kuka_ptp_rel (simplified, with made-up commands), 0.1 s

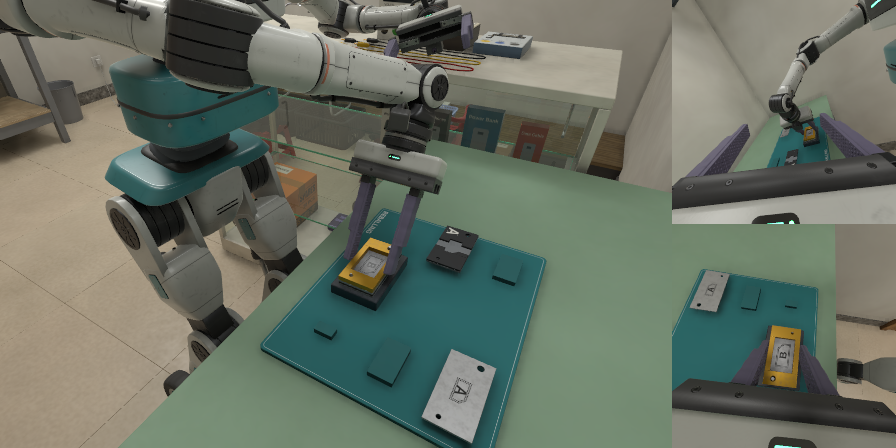R joints 85 -5 -108 68 -101 102 158, 472 -67 50, 7 -54 -84, -99 -12 0, 55. L joints -33 56 33 119 -37 60 -97, 373 243 269, 39 -92 -7, -87 -35 -34, 128. Torso joints 350. Base. Camera 714 -469 457, -49 64 -59, 80 60 -1

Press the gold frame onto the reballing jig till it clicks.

R: GRIP(68.9)
